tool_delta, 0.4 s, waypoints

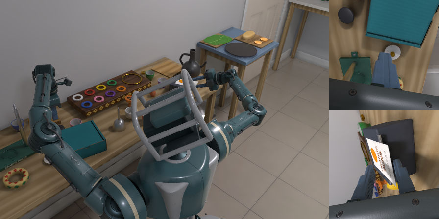R 207 892 1470, -84 43 35, 39 91 -16, 33. L -427 796 1007, 1 100 0, 53 0 -85, 0. Base. Camera 980, 2 59 80, 100 -4 0

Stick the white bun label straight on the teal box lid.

R500500500500500500467 L500500500500500500501 B500500500
